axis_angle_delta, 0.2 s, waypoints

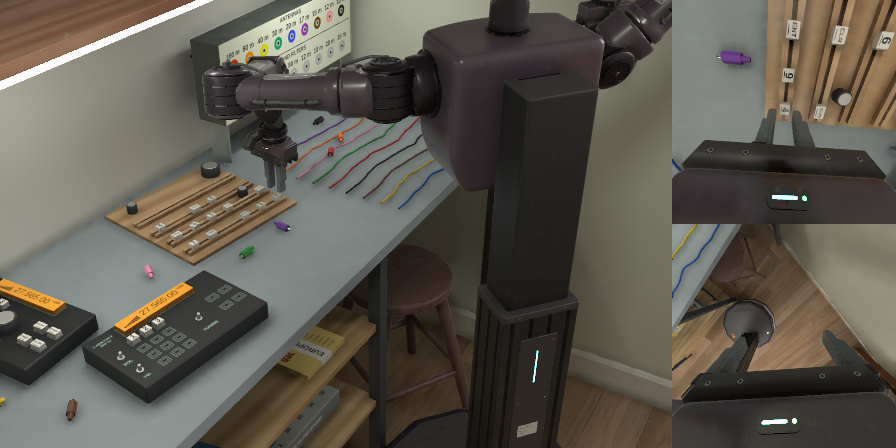R 326 -394 329, 0 0 -100, 0 -100 0, 110. L 462 355 60, 0 0 -100, 85 53 0, 23. Base. Camera -1244 736 1038, 81 -25 -53, -31 -95 -3

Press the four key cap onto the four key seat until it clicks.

right position: 0.0 0.0 0.0
left position: 0.0 0.1 -0.1
base: 0.0 0.0 0.0
